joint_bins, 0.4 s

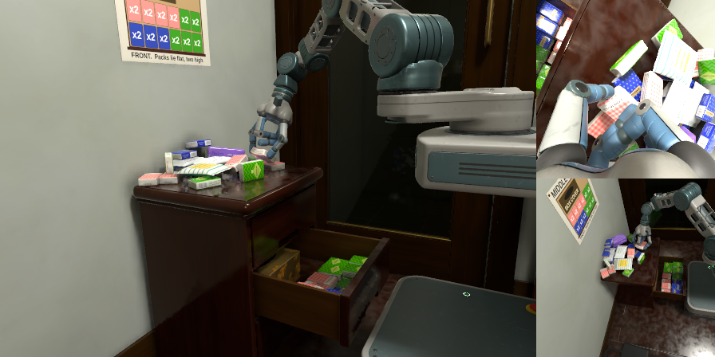R joints -34 74 51 79 -41 48 8, 631 -59 627, 21 39 -90, 95 -30 9, 58, tips 0 -38 158, -23 0 97, 0 39 158, 15 0 129. Torso joints 356. Base. Camera 45 853 793, 52 -83 -23, -85 -52 -4

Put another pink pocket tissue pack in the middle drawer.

126 134 114 137 123 134 131 87 128 128 128 128 128 128 128 128 128 128 128 128 128 128 128 128
